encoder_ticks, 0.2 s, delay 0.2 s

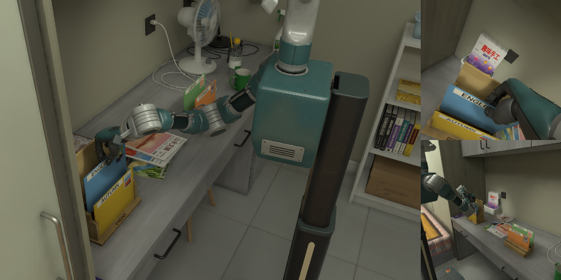R joints 39 8 -56 106 -4 -100 67, 541 70 991, 16 4 -99, 97 -20 15, 0, tips 15 38 125, 24 52 126, 6 53 125, -10 43 57, -22 41 52. Torso joints 786. Base. Camera -4 965 1808, 20 -79 -58, -96 -28 6
2497,2141,1414,3249,2006,916,2805,0,15,38,125,24,52,126,6,53,125,-10,43,57,-22,41,52,786,0,0,2048

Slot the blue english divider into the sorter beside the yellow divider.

2476,2148,1405,3233,1992,949,2816,0,16,45,123,23,49,125,6,51,124,-11,43,57,-21,41,52,786,0,0,2048
